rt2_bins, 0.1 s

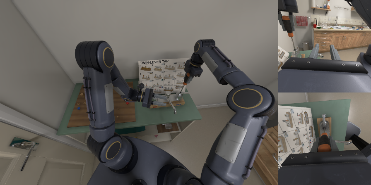R 608 -53 1119, 1 -1 -100, -84 -54 0, 29. L 391 37 1099, 23 -97 -5, -97 -23 0, 36. Base. Head 25 52. Camera 41 33 1584, 56 27 -79, 43 -90 0

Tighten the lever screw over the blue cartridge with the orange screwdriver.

0 128 128 128 129 129 87 254 128 128 128 128 128 128 172 128 128 128 128 128
